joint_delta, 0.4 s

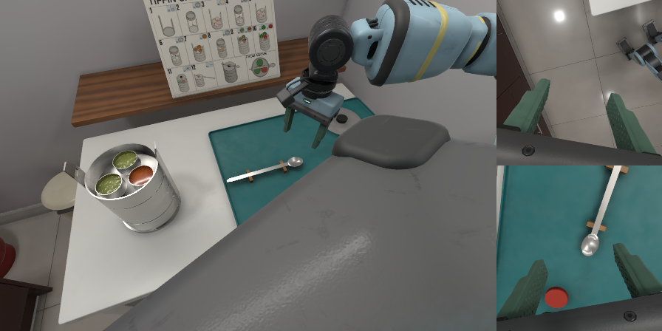R joints 132 83 -112 126 93 -84 -58, 369 -382 181, -2 7 -100, 99 17 -1, 72. L joints 122 73 -75 126 -74 107 8, 368 339 318, 0 0 -100, -74 -67 0, 62. Torso joints 429. Base. Head -39 54. Camera 159 -46 568, 46 -37 -81, -63 -78 0

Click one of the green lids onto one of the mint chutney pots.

R498647477465440486330500 L501500500500500501500500 B500500500
